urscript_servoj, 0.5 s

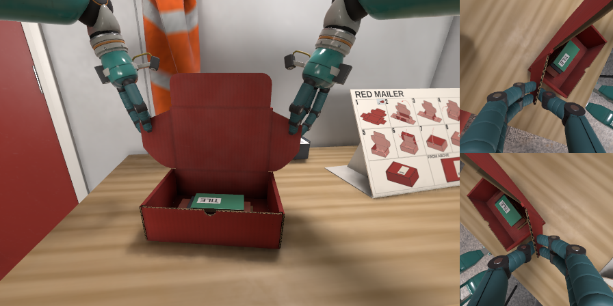R joints 91 35 -54 55 -91 88 -108, 615 -76 198, 0 31 -95, 82 -54 -18, 0, tips 0 -6 146, 12 8 146, -12 11 147. L joints 84 56 -55 64 -83 88 -116, 603 248 197, 2 -30 -95, -78 -60 17, 0, tips 0 6 145, 12 -7 146, -12 -11 147. Torso joints 463. Base. Camera 200 11 291, 93 11 -35, 12 -99 0
servoj([1.5797, 0.6030, -0.9370, 0.9669, -1.5840, 1.5432, -1.8844]) # right
rq_move(255) # right
set_thumb([0.000, -0.006, 0.146]) # right
set_index([0.012, 0.008, 0.146]) # right
set_middle([-0.012, 0.011, 0.147]) # right
servoj([1.4610, 0.9697, -0.9568, 1.1126, -1.4488, 1.5370, -2.0221]) # left
rq_move(255) # left
set_thumb([0.000, 0.006, 0.145]) # left
set_index([0.012, -0.007, 0.146]) # left
set_middle([-0.012, -0.011, 0.147]) # left
set_torso([0.463])
set_base([0.000, 0.000, 0.0000])

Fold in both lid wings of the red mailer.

servoj([1.5319, 0.6421, -0.9436, 1.2090, -1.6189, 1.4881, -1.0545]) # right
set_thumb([0.000, 0.010, 0.137]) # right
set_index([0.012, -0.003, 0.141]) # right
set_middle([-0.012, -0.003, 0.142]) # right
servoj([1.4167, 1.0344, -0.9633, 1.3646, -1.4584, 1.4466, -1.2017]) # left
rq_move(254) # left
set_thumb([0.000, -0.010, 0.137]) # left
set_index([0.012, 0.003, 0.141]) # left
set_middle([-0.012, 0.004, 0.141]) # left
